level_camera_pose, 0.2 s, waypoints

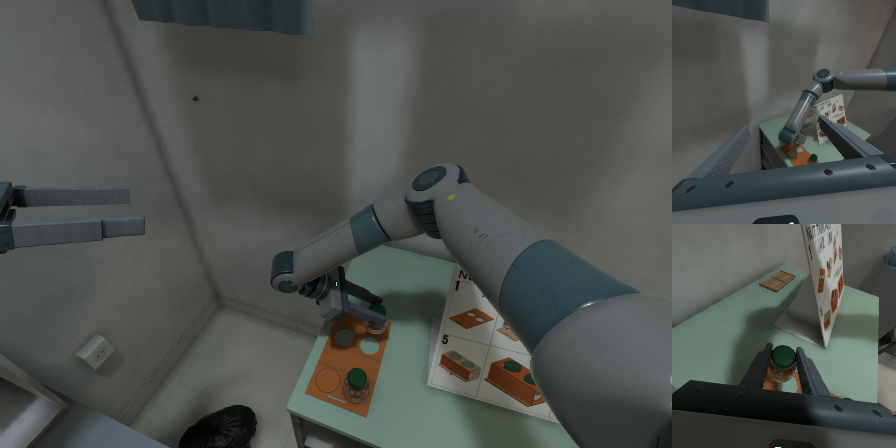R 105 674 468, 79 61 7, 8 0 -100, 43. L -293 280 360, 78 34 52, 60 -22 -77, 128. Base. Camera 795, 0 65 76, 100 0 0
R526669367579561507508500400043 L427570340578534552560478423128 B500500500

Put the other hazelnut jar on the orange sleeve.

R512671354579561508510500400033
